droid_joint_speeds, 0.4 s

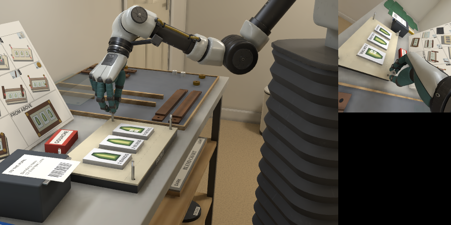R joints 30 4 85 33 -89 -44, 559 -168 64, -1 3 -100, 64 77 2, 8, tips 14 33 124, 25 56 126, 6 57 125, -10 43 56, -22 42 51. Torso joints 389. Base. Camera 664 853 434, -23 -91 -35, -97 23 3

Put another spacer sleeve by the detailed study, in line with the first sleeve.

[-0.03, -0.01, -0.06, -0.01, 0.08, -0.05, 1.00, 0.003, 0.000, 0.002, -0.001, -0.003, -0.002, 0.003, 0.002, 0.002, 0.000, 0.000, 0.000, 0.000, 0.000, 0.000, 0.000, 0.000, 0.000, 0.000]
